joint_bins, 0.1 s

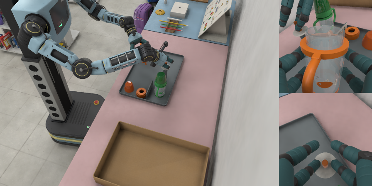R joints 56 13 -36 59 -122 62 -120, 698 -65 144, 47 54 -70, 76 -66 0, 17, tips 19 -17 131, 19 16 131, -19 17 131, -19 -17 131. L joints 22 24 -35 103 -130 45 -124, 553 1 122, 55 -71 -45, -84 -49 -25, 51, tips 19 32 130, 19 -35 131, -19 -34 131, -19 32 131. Torso joints 718. Base. Camera 707 -1052 1060, -11 63 -77, 99 15 -1

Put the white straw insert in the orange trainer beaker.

128 127 128 127 128 127 128 23 128 133 128 128 124 128 128 123 128 128 133 128 128 128 128 128 128 128 128 83 128 128 128 128 128 128 128 128 128 128 128 128 128 128 128 128
